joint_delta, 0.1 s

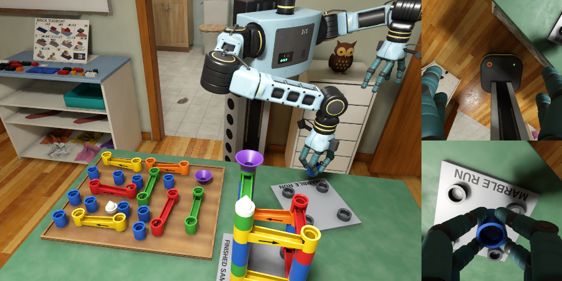R joints 91 51 -103 106 -93 78 146, 458 -206 108, 0 -1 -100, 2 100 -1, 6, tips 19 -11 130, 19 11 130, -19 11 130, -19 -12 130. L joints 111 36 -90 105 -71 97 -20, 423 102 305, 0 0 -100, 0 -100 0, 112, tips 19 66 131, 19 -66 131, -19 -66 131, -19 66 131. Torso joints 688. Base. Camera 867 -847 661, -70 45 -55, 54 84 1

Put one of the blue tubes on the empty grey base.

R481430502453493485491494t499508497i501484493m501484493r501516492 B500500500
